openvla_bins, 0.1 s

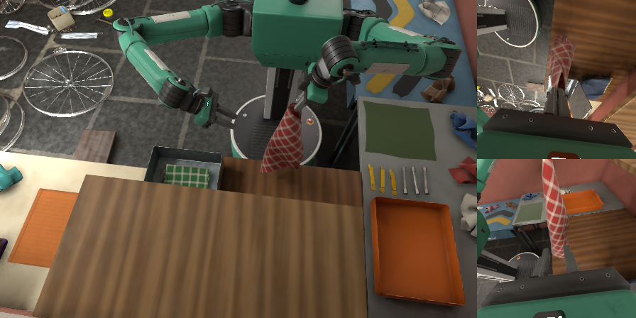R -20 -123 1072, 82 34 47, -9 88 -47, 28. L 176 -156 963, -30 42 86, -12 88 -47, 2. Base. Camera 1277, -1 -47 -88

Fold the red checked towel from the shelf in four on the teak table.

126 134 140 125 141 127 65 127 129 127 127 137 124 0 128 128 128
